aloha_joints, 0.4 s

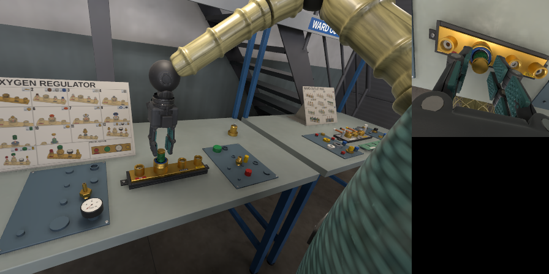R joints 125 18 45 109 -62 -52 80, 671 1 1004, 0 1 -100, -19 -98 -1, 38. Torso joints 700. Camera 181 255 1334, 66 -60 -45, -61 -78 14
[2.177, 0.306, 0.792, 1.904, -1.088, -0.910, 1.389, 0.34, 0.700]

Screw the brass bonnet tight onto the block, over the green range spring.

[2.182, 0.315, 0.803, 1.904, -1.085, -0.925, 1.387, 0.36, 0.700]
